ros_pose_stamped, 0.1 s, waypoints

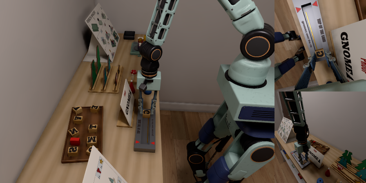R 395 -21 846, 0 0 -100, 100 0 0, 33. Base. Camera 406 771 1489, 4 -82 -57, -100 -6 3
pose: {position: {x: 0.3952, y: -0.0210, z: 0.8455}, orientation: {x: -0.708, y: -0.706, z: 0.001, w: 0.001}}
gripper: {position: 0.0335}
base: {forward: 0.0000, left: 0.0000, turn_left: 0.000}

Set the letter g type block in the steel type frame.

pose: {position: {x: 0.3952, y: -0.0229, z: 0.8454}, orientation: {x: -0.708, y: -0.707, z: 0.002, w: -0.001}}
gripper: {position: 0.0500}
base: {forward: 0.0002, left: -0.0003, turn_left: 0.000}
